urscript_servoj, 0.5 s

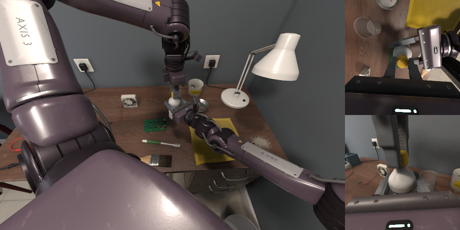R joints 71 -4 -108 75 14 -3 -104, 443 358 892, 19 97 -14, 98 -20 0, 51. L joints -23 133 19 113 -63 32 105, 438 340 953, 0 -1 -100, -52 -85 0, 26. Torso joints 639. Camera 112 54 1345, 47 42 -78, 67 -74 0
servoj([1.2322, -0.0740, -1.8863, 1.3169, 0.2397, -0.0571, -1.8229]) # right
rq_move(136) # right
servoj([-0.3957, 2.3284, 0.3275, 1.9699, -1.0967, 0.5535, 1.8393]) # left
rq_move(194) # left
set_torso([0.639])

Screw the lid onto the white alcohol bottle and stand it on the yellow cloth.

servoj([1.2349, -0.0716, -1.8850, 1.3216, 0.2406, -0.0576, -1.8235]) # right
rq_move(147) # right
servoj([-0.3895, 2.3475, 0.3078, 1.9700, -1.0716, 0.5589, 0.7641]) # left
rq_move(213) # left
